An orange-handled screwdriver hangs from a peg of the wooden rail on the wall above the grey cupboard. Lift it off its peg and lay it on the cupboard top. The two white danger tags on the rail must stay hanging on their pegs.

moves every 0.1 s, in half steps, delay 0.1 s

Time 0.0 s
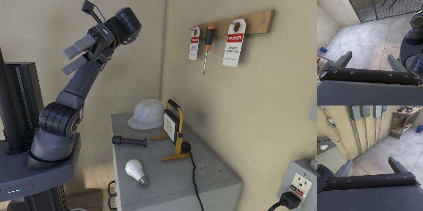C520 R321542288581543460457497410110e292494384 L446516351446551433449543574110e433512448

hold
L511498499499494497500
L527498496496484492500
L545494496494470487500
L564492497490460484500
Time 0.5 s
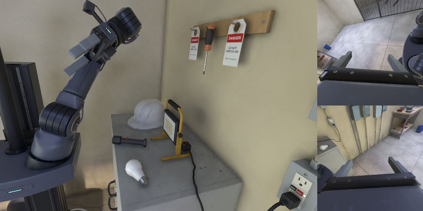C520 R321542288581543460457497410110e292494384 L450515350453551428445547569110e431512449

L575490501488454484500
L580488507488450484500
L582486512488448486500
L583484516487448489491e455504511
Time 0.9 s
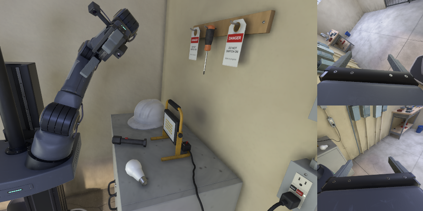C520 R321542288581543460457497410110e292494384 L468513352491548412430560539110e420512452

L586482521484448491500
L584482525483448493485
L582480533481448494500
L579480536478450495479
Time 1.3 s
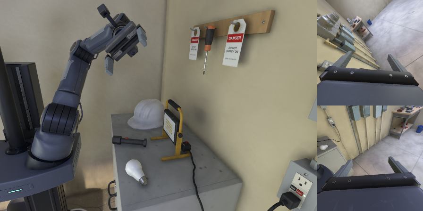C520 R321542288581543460457496410110e292494384 L484509356524538411425566507102e412513453

L577482541478452497500
L578482546475452498494
L576482552473452498500
L571484554472454497493
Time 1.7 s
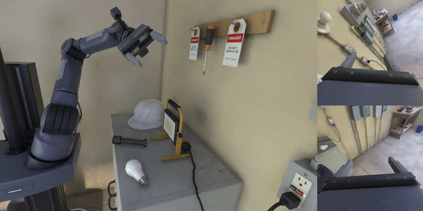C520 R321542288581543460457497410110e292494384 L501505366556522420431565469082e404511451

L566484557470456497500
L566484561466456495493
L561486564464458493500
L556488566466460489494
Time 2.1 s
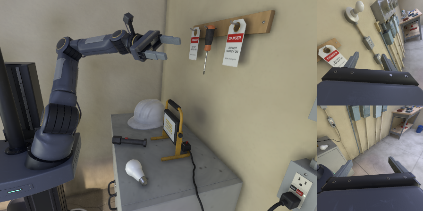C520 R321542288581543460457497410110e292494384 L517502380582500442451554431068e400510450

L553488572464460486500
L550488575464460486496e529516522
L543490577466462483500e537520522
L536492577467462479500e546526527
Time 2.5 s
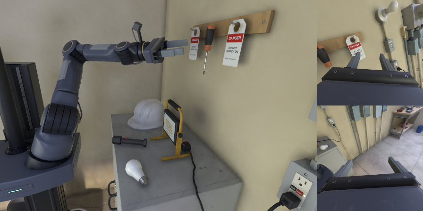C520 R321542288581543460457497410110e292494384 L527500396593479470479536409058e406514455

L531494579467462477500
L527496580468462475500
L519500578471462474500
L512502573475464473500
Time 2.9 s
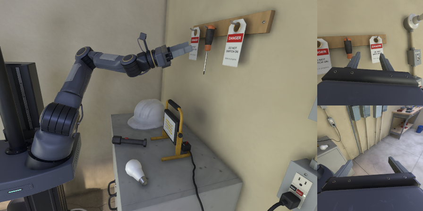C520 R321542288581543460457497410110e292494384 L533499412592461500507517402058e416520459

L507502563481468475500
L503502549486474479500
L499500529492484487500
L498500512496492494500
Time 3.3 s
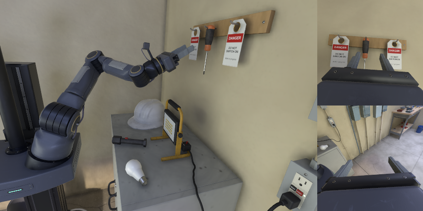C520 R321542288581543460457497410110e292494384 L534500424582448524529501404058e427523461

hold
L498498499
hold
L513494506e504494495
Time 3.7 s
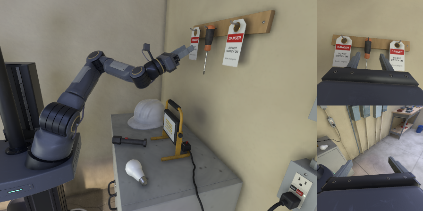C520 R321542288581543460457496410110e292494384 L534500425581447526531500405058e428524460

L536486518
L557478527
L570472531500502500500
L568468530
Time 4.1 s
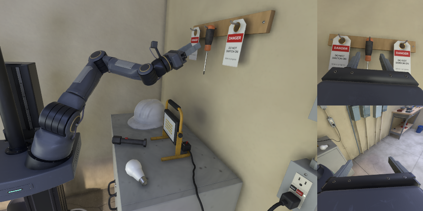C520 R321542288581543460457496410110e292494384 L543497430581447526531500405058e431523459

L558470523
L545472517
L532478510e519494487
L523484507
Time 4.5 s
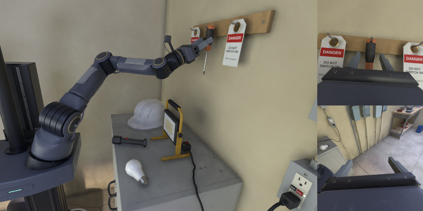C520 R321542288581543460457496410110e292494384 L555490435581447526530500405058e439524457

L516488503
L510492501
hold
hold
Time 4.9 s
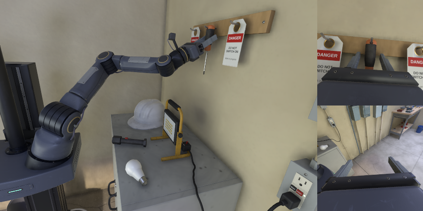C520 R321542288581543460457496410110e292494384 L559489436581447526530500405058e441523456

L496498499500500500460
L496498499500500500460
L498498499500500500460
hold
L498498499500500500460
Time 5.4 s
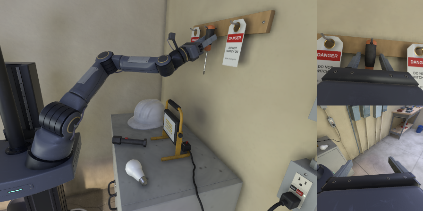C520 R321542288581543460457496410110e292494384 L558488436581447526530500405049e441523456

L499498497500500500466
hold
hold
L496498499
L492498498
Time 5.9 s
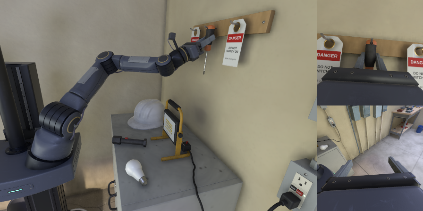C520 R321542288581543460457496410110e292494384 L558488436581447526530500405031e441523455

L489496496499500504500
L487496496498500506500
L485496495498500508500
L485496495496500511500
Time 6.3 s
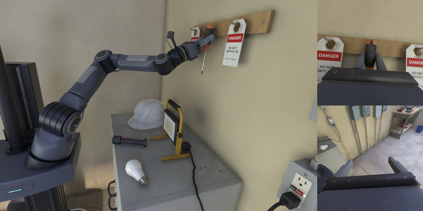C520 R321542288581543460457496410110e292494384 L556488435582450526530500405031e438521455

L487496496495500515500
L487498496495500517500
L485496495497500516500
L485496495498500514500
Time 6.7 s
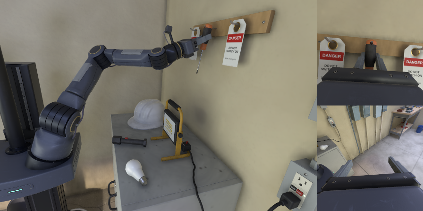C520 R321542288581543460457496410110e292494384 L554488434587460528530500405031e433516453

L485496493496500511500
L485494493496500511500
L485494495497500510500
L481492494498500508500
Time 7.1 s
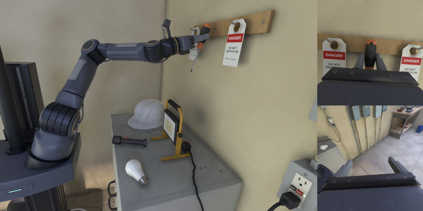C520 R321542288581543460457496410110e292494384 L552488433591470529530500405031e427511449

L481492494498500508500
L479490493498500508500
L477490493498500506500
L473488491498500506500
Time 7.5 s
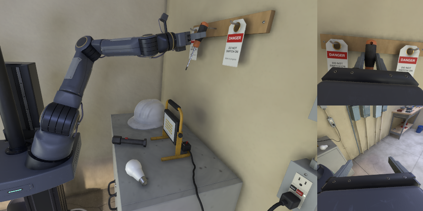C520 R321542288581543460457496410110e292494384 L548487432593477529530500405031e422508447

L471488491498500506500
L481492494e480492489
L494496498499500502500e492494491
hold
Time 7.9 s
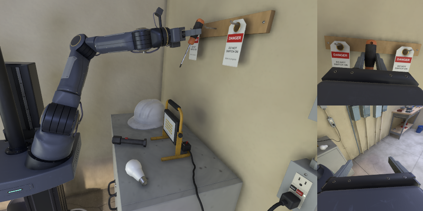C520 R321542288581543460457497410110e292494384 L542485431594481529530500405031e417506446

hold
L486504498498500506500
L472512495496500513500
L458524495495500523500
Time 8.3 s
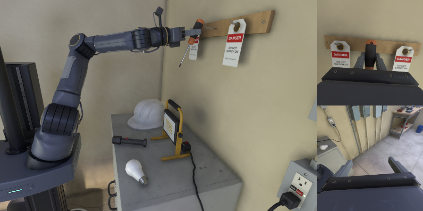C520 R321542288581543460457496410110e292494384 L542485430594483530530500405031e416506445

L449538496492502531500
L444550503491502535500
L443564509490504537500
L443578515490504537500
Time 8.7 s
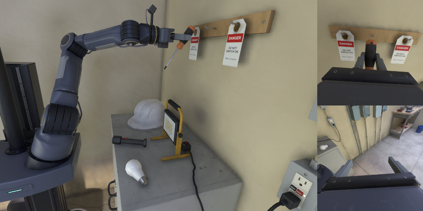C520 R321542288581543460457497410110e292494384 L530495430595508529529501404031e404508447

L445588520490502537500
L450596524490502537500e471534533
L454600527491502535500e474538534
L457604528492502533500
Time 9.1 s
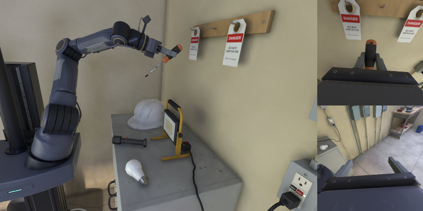C520 R321542288581543460457496410110e292494384 L519511434591532526527502404031e398513452

L462608528492502533500
L467606525493502529500
L469606524493502527500
L472608522491502527500
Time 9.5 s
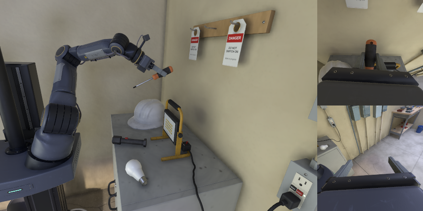C520 R321542288581543460457497410110e292494384 L510537441581555521524502403031e392522458

L474606521491500527500
L477608520494500525500e501524517
L480608517494502525500
L482608515495502523500
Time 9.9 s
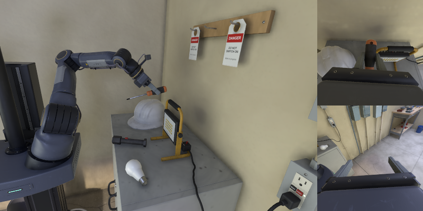C520 R321542288581543460457497410110e292494384 L504561446569571517523500403031e391527462

L485610514495502523500
L486610510496500520500e518520516
L489606507498500514500e519524519
L492606506498500508500
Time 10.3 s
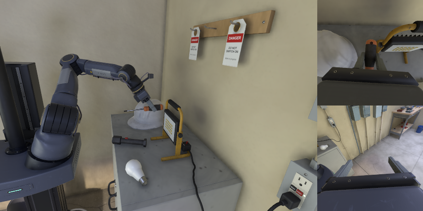C520 R321542288581543460457497410110e292494384 L501585449557581513522500402031e395532466

L494604504
L497596501e521532519
L498584499e520536521
L498562499e516530516
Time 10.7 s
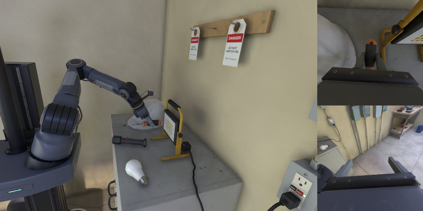C520 R321542288581543460457497410110e292494384 L501605450555582512522500402031e397536469

L498540499e511522510
L498526499
L501518498
L501508498
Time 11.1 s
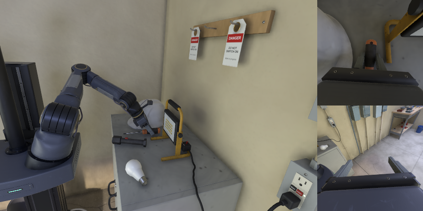C520 R321542288581543460457496410110e292494384 L500616450555582512522500402031e400542472

L501504498
hold
hold
L501504498499500502516
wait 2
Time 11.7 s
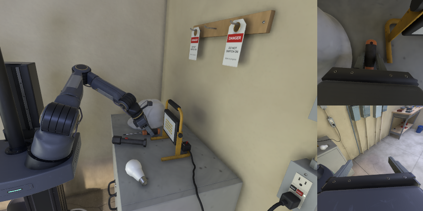C520 R320542288581543460457497410110e292494384 L500616450556582513522500402031e400542472

hold
hold
hold
L500496494
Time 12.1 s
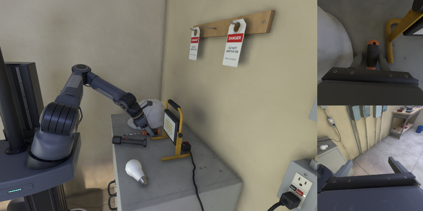C520 R320542289581543460457496410110e292494384 L500616450555582513522500403046e400542472

L497480495
L490454497
L481432494e464462476
L469418492500500500514e447464470
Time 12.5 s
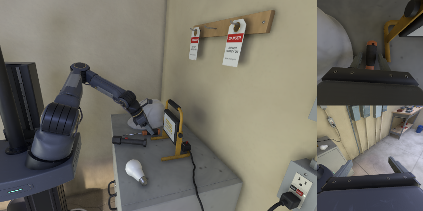C520 R321542289581543460457496410110e292494384 L499610449555583512522500402047e396536468

L457414490e433470468
L451420489500502500523e431478467
L453434489e438490472
L469460492500500500500e459500483
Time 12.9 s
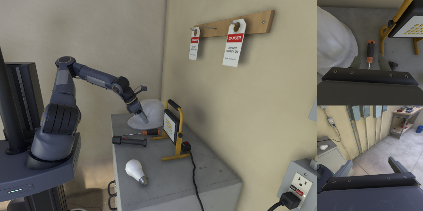C520 R321542288581543460457496410110e292494384 L491594447555582512522500402047e385532463

L487484496
L499498497
hold
hold
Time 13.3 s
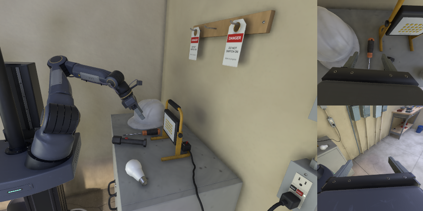C520 R321542288581543460457497410110e292494384 L486589446555582512522500402070e379532461

hold
hold
hold
hold
